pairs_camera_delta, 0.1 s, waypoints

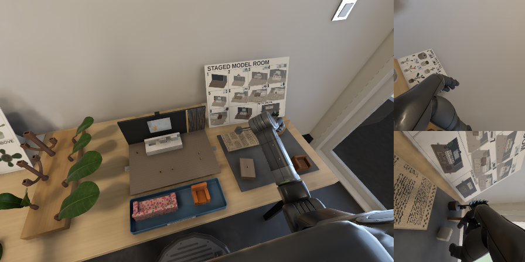R 347 25 777, 55 64 54, 26 -74 62, 22, tips 15 22 124, 15 73 125, 6 44 74, -10 40 66, -21 39 60. L -533 141 255, 35 -80 49, 94 29 -19, 96, tips 15 12 123, 21 -106 124, 4 -106 125, -13 -107 122, -28 -104 102. Base. Head -14 50. Camera 664, 0 -64 -77

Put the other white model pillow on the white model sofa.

R: position x=+0 y=+2 z=+6 rotation rx=-0.1 ry=-0.2 rz=-0.7 grip=+3 thumb thumb_x=+0 thumb_y=-3 thumb_z=+0 index index_x=+0 index_y=+3 index_z=+0 middle middle_x=+0 middle_y=+0 middle_z=+0 ring ring_x=+0 ring_y=+0 ring_z=+0 little little_x=+0 little_y=+0 little_z=+0 | L: position x=-1 y=+0 z=+0 rotation rx=-0.1 ry=+0.0 rz=+0.0 | base forward=+0 left=+0 turn_left=+0.0
